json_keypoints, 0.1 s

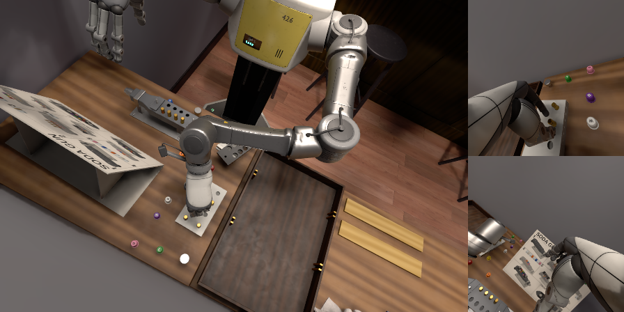R 514 -258 374, 0 0 -100, 100 0 0, 104, tips 9 -10 133, 25 112 135, 7 113 135, -11 113 131. L 716 -6 54, -1 0 -100, -87 -50 0, 11, tips 15 -31 134, 17 -70 135, 7 -47 80, -11 -44 71. Base. Camera 882 40 766, -46 1 -89, -34 92 19
{"right": {"points": [514.7, -258.2, 494.0, 452.5, -258.1, 374.2, 576.2, -258.1, 373.8], "thumb": [8.8, -10.0, 133.1], "index": [24.9, 112.3, 134.9], "middle": [6.5, 112.7, 135.3], "ring": [-11.4, 113.1, 131.3]}, "left": {"points": [717.0, -6.2, 174.1, 702.8, -13.5, 54.2, 730.0, 2.3, 54.1], "thumb": [15.3, -30.9, 134.1], "index": [16.5, -70.3, 135.4], "middle": [6.7, -46.7, 80.3], "ring": [-10.8, -43.8, 71.0]}, "base": [0.0, 0.0, 0.000]}

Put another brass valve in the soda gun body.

{"right": {"points": [514.5, -258.1, 494.0, 452.4, -258.1, 374.2, 576.1, -258.1, 373.9]}, "left": {"points": [716.9, -5.9, 165.0, 703.0, -13.3, 45.0, 730.0, 2.4, 44.9], "thumb": [15.5, -30.2, 133.4], "index": [16.3, -70.1, 135.4], "middle": [6.6, -46.8, 80.5], "ring": [-10.9, -44.0, 70.7]}, "base": [0.2, 0.0, 0.000]}
